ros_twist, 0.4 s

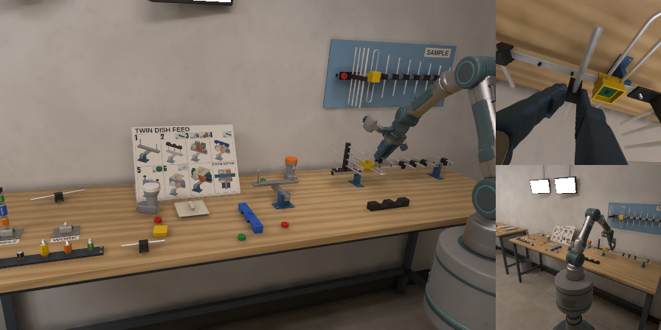R 608 -300 134, 48 -17 -86, 36 93 2, 20. Base. Camera -206 1275 631, 69 -64 -33, -66 -75 5

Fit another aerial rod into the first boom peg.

twist: {linear: {x: -0.014, y: -0.023, z: -0.051}, angular: {x: 0.02, y: 0.00, z: -0.02}}
gripper: {position: 0.011}
cmd_vel: {linear: {x: 0.000, y: 0.000}, angular: {z: 0.000}}
